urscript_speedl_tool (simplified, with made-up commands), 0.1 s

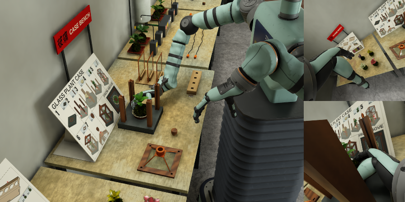R -76 938 1172, -22 31 -92, -97 0 24, 46, tips 13 6 104, 17 63 105, 3 66 105. L 154 556 654, 0 100 0, 100 0 8, 81, tips 13 10 103, 18 -89 104, 3 -89 105. Base. Camera 1007, -1 61 79, 100 2 0

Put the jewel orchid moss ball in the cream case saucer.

right: speedl(in_tool([-0.004, -0.001, 0.002, 0.00, 0.00, 0.00]), a=5)
right: rq_move(158)
right: set_thumb([0.000, 0.000, 0.000])
right: set_index([0.000, 0.000, 0.000])
right: set_middle([0.000, 0.000, 0.000])
left: speedl(in_tool([0.000, 0.000, 0.000, 0.00, 0.00, 0.00]), a=5)
left: rq_move(0)
left: set_thumb([0.000, 0.000, 0.000])
left: set_index([0.000, 0.000, 0.000])
left: set_middle([0.000, 0.000, 0.000])
set_base([0.000, 0.000, 0.00])
